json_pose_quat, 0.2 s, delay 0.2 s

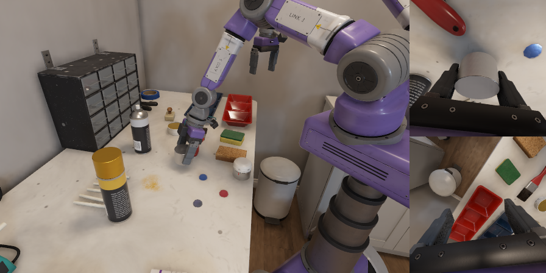R 488 13 1031, 0 0 -100, 0 100 0, 94. L 427 415 787, 6 34 -94, -99 16 0, 68. Camera -179 731 1267, 72 -48 -51, -54 -84 3
{"right": {"position": [0.488, 0.013, 1.031], "rotation": [0.000, 0.000, -1.000, 0.000], "gripper": 0.094}, "left": {"position": [0.427, 0.415, 0.787], "rotation": [0.134, -0.638, 0.750, 0.113], "gripper": 0.068}}

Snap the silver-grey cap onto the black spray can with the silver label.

{"left": {"position": [0.443, 0.422, 0.878], "rotation": [0.143, -0.557, 0.811, 0.101], "gripper": 0.058}}
